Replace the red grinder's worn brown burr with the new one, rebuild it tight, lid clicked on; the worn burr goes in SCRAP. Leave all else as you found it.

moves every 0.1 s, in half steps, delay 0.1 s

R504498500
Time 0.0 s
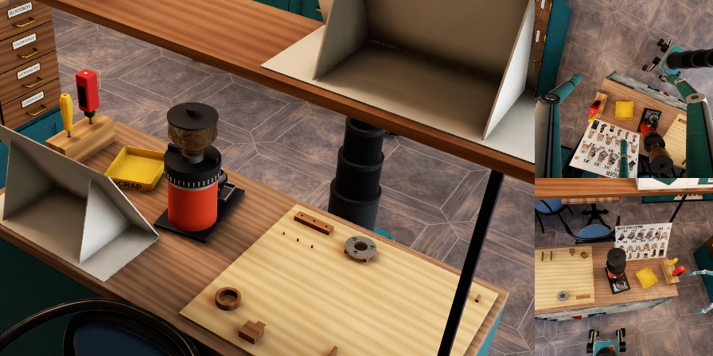C536 R440672714500600500576500435175t500404700i583548700m417548700e487620787

R504498502
R503498503
R503500510498502499500
R503504519498504499500
R505508526496506498500
R504514534495506496500
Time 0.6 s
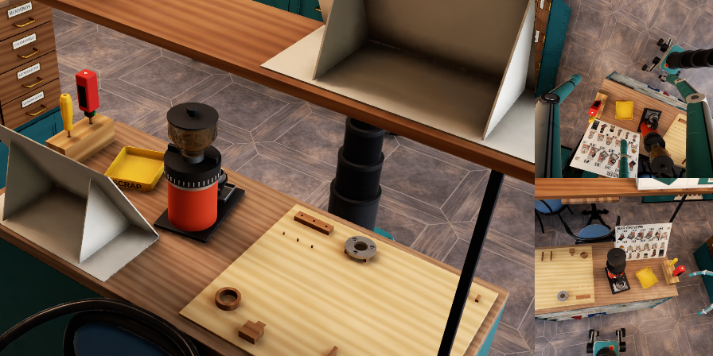C536 R440672715501600499575499434175t500404700i583548700m417548700e487622789

R504520538493508495500e501536541
R504524543494508493500
R507530546492510493500
R510536545493510491500
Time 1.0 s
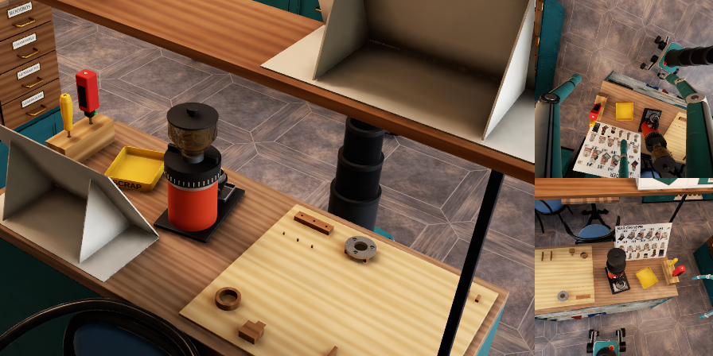C536 R441676721503600496573495431175t500404700i583548700m417548700e488628796

R512544544491508490500
R515552538490506487500
R520556530490504487500
R524562521488504487500
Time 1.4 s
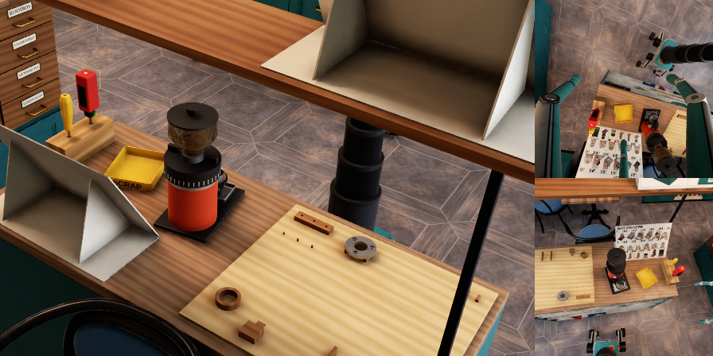C536 R442682727508599491569488429175t500404700i583548700m417548700e487636802

R529564509489502485500e486586533
R531566498489498485500e479594524
R535566484491494485500e472600515
R539566468491490485500e466602504
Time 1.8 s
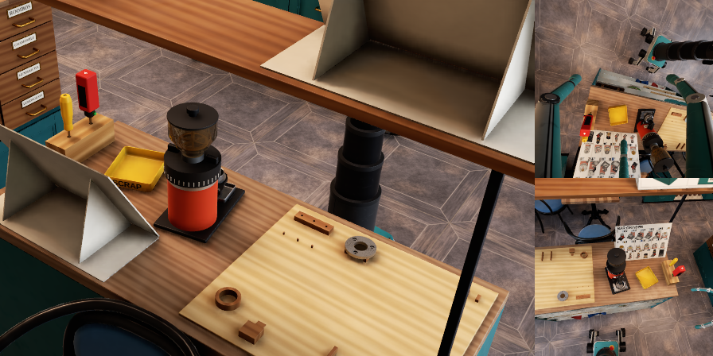C536 R447693729516597484567477429175t500404700i583548700m417548700e485653809

R544562455492486488500e461600491
R547556443492484488500e460592482
R550548434493480491500e456582469
R553540427494478493500e454572460
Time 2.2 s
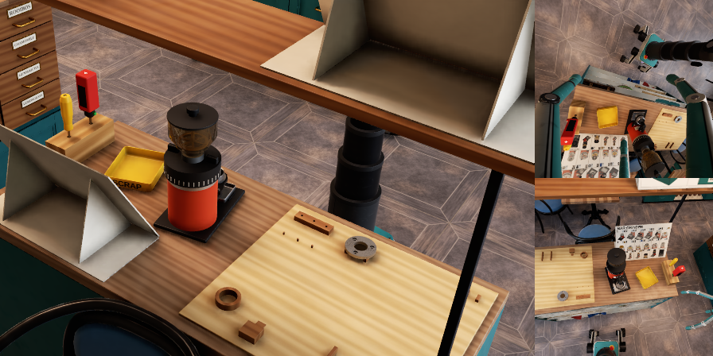C536 R453703722524595480570469435175t500404700i583548700m417548700e478668806

R558532422497474497500
R561524419497472501500e451554439
R562516417500472504500
R563508420500472506500
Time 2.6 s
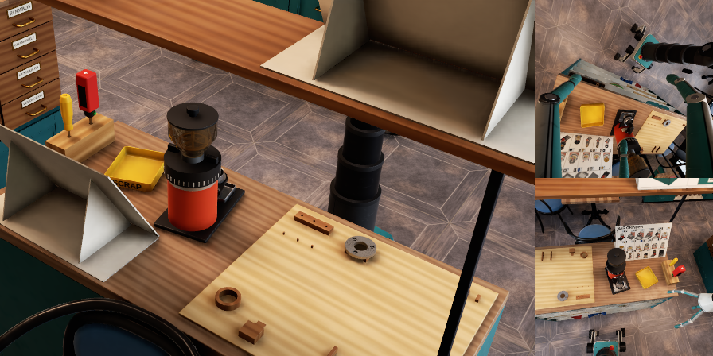C536 R461708712528594482576467444175t500404700i583548700m417548700e472676799

R562502422503472510500
R560496427504472512500e458510423
R557492433505472515500
R554488440504474517500e474452446
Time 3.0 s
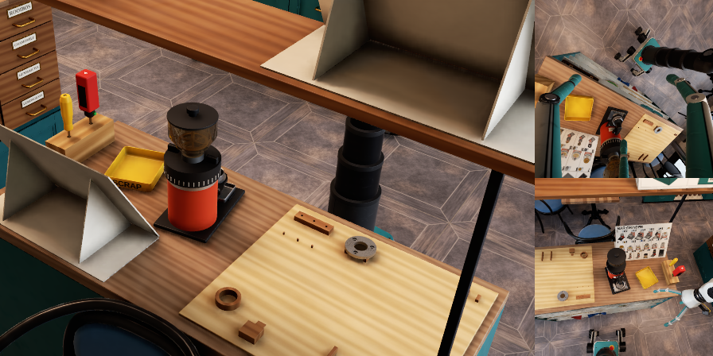C536 R470710698526596488586472458175t500404700i583548700m417548700e462684782

R554484446505474519500
R547484452505476519500
R544484462505480519500
R538484466505482519500
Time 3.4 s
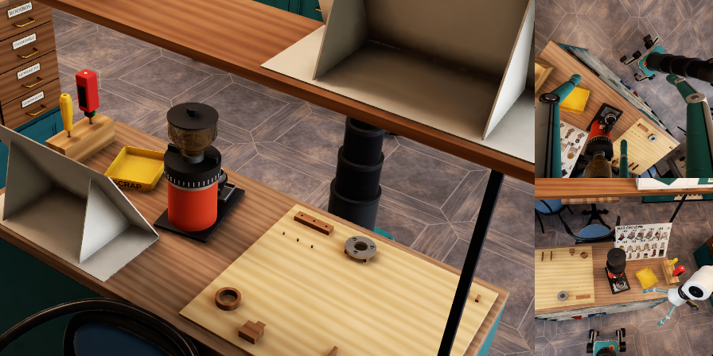C536 R477708691518598493593480468175t500404700i583548700m417548700e458679773

R533484472505484519500
R531484478505486519500
R525486482504488517500
R520488487505490515500
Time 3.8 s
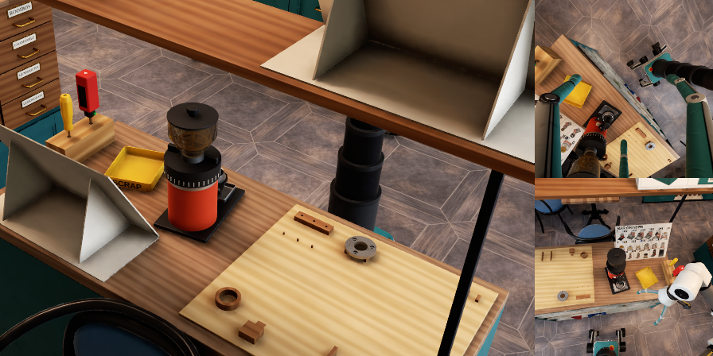C536 R481706686507600498597492477175t500404700i583548700m417548700e455676761

R517490490504492512500e511416520
R514490493e513420527
R510492496502498505500e513430531
Re509466521
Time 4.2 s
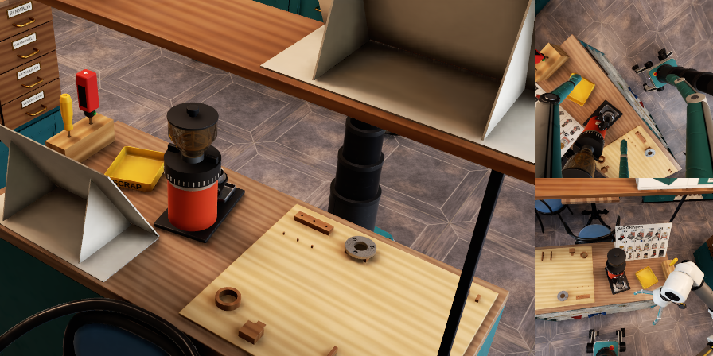C536 R483705684501600500598499482175t500404700i583548700m417548700e456666761

R503498499499500502500
hold
hold
hold
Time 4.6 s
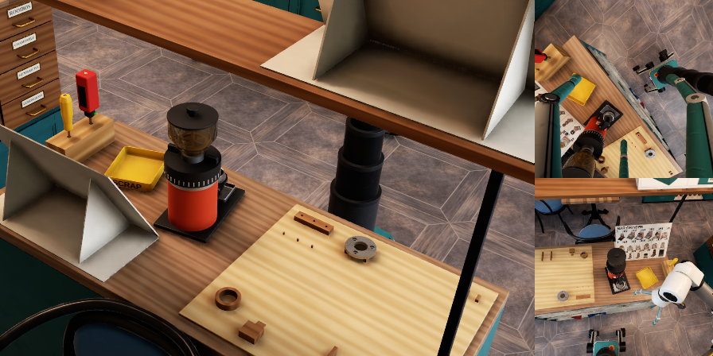C536 R483705684500600500598500482175t500404700i583548700m417548700e456665761

hold
hold
R506496500
R508496501
hold
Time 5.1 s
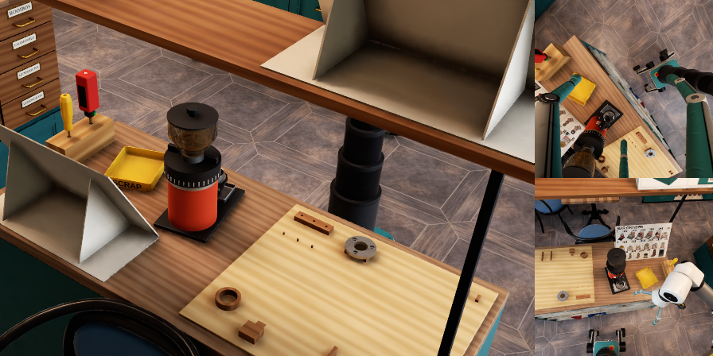C536 R483704684500600500598500482175t500404700i583548700m417548700e456665761

R506496500
hold
hold
B502502501
B508509505
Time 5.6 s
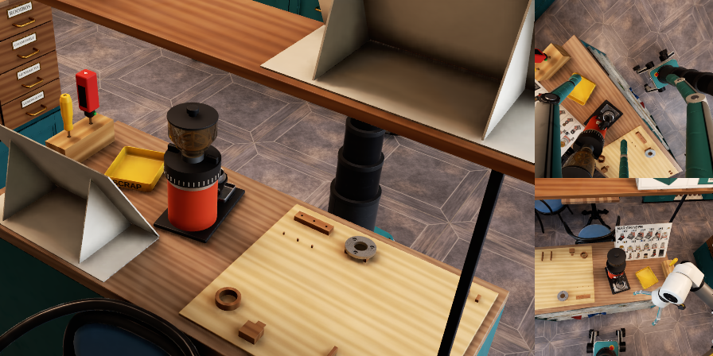C536 R484704684500600500598500482175t500404700i583548700m417548700e456664761

B518520511
B528532517
B535541521
B539545523
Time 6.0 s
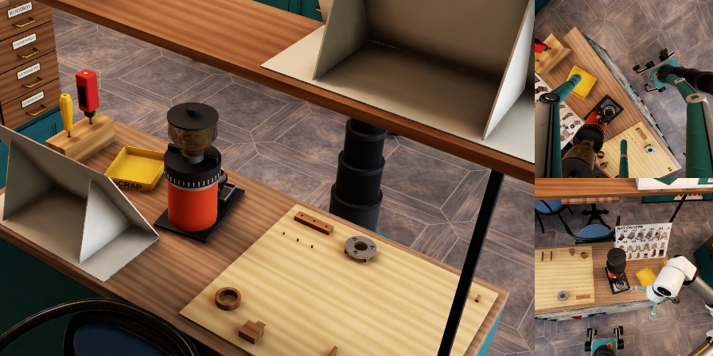C536 R485705669500600499599500485175t500404700i583548700m417548700e456664738

B538543522
B534537520
B526527516
B515515510
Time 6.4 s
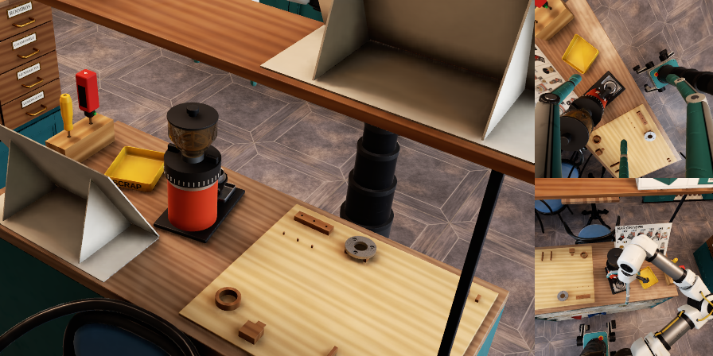C536 R495704638499600500600501491175t500404700i583548700m417548700e459664711

hold
hold
hold
hold
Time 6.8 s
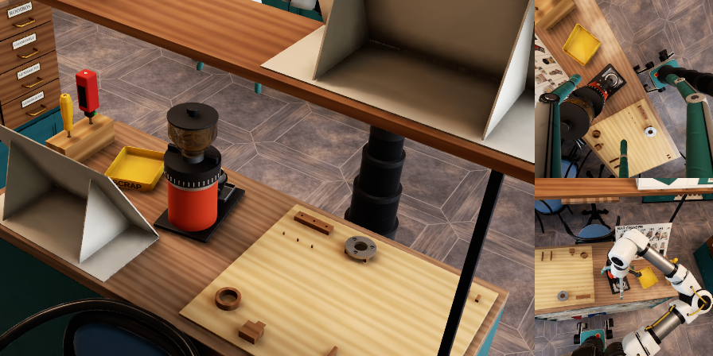C536 R494704636500600500600500492175t500404700i583548700m417548700e458665710

hold
hold
hold
hold
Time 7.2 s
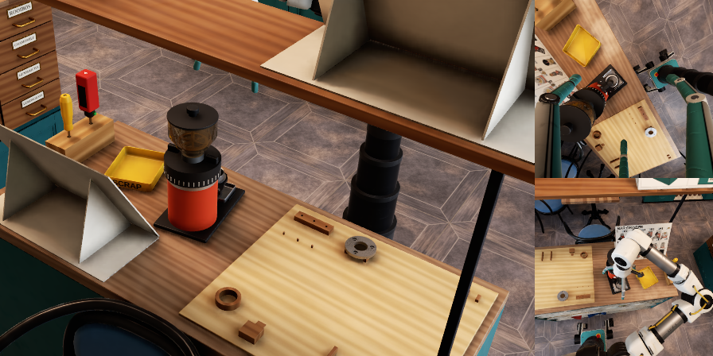C536 R494704635500600500600500492175t500404700i583548700m417548700e459664708

hold
hold
R501502498500480500500
R500506494500454500500
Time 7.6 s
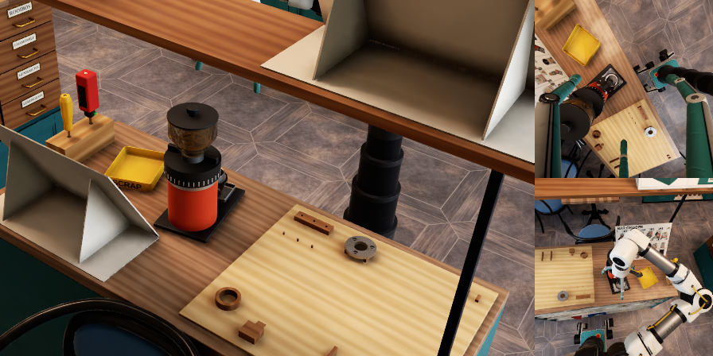C536 R494704635500600500600500493175t500404700i583548700m417548700e459665709

R496510490500422500500
R493514486500396500500
R492518484499378502500
R492520484499368502500e499516497
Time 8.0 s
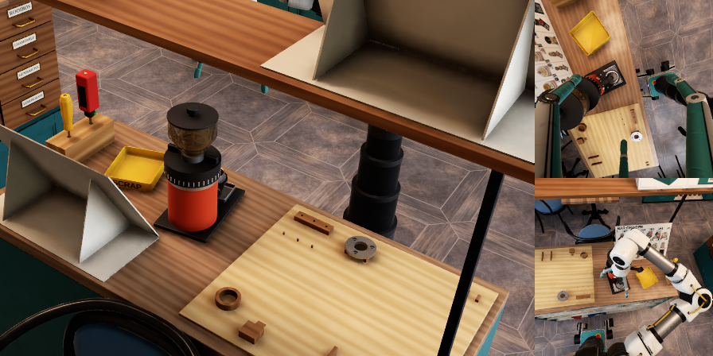C536 R493706633500600500594500533175t500404700i583548700m417548700e458667707

R492520482499364502500e497516501
R490520481500362500500e497516501
R489520480500362500500e498516499
R487522478500362500500
